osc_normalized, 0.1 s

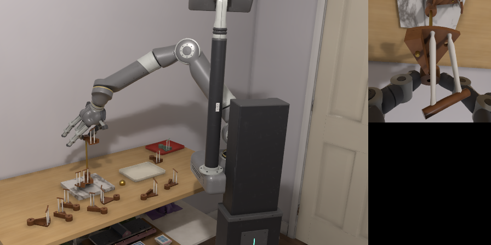R 435 598 274, 44 26 -86, -48 87 1, 21, tips 0 -23 175, 30 101 174, 0 21 178, -30 95 176. Base. Camera -1366 643 873, 92 -26 -29, -26 -96 4

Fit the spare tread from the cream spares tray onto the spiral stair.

[-0.002, -0.001, -0.082, 0.000, 0.000, 0.000, 0.92, 0.000, 0.000, 0.000, 0.000, 0.000, 0.000, 0.000, 0.000, 0.000, 0.000, 0.000, 0.000, 0.000, 0.000, 0.000]
